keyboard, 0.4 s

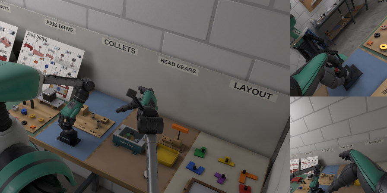R 20 666 941, -57 52 63, 59 -27 76, 96, tips 15 -12 123, 21 106 124, 4 106 125, -13 107 122, -28 104 102. L -257 1051 1237, 0 100 1, 66 0 75, 31, tips 15 -22 125, 24 -69 126, 6 -67 125, -10 -43 56, -22 -42 51. Base. Camera 1148, 6 57 82, 99 -10 0

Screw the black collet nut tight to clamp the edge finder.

L> a2 r1 q4 x14 thumb -3 15 2 index 1 -7 2 middle 0 -4 2
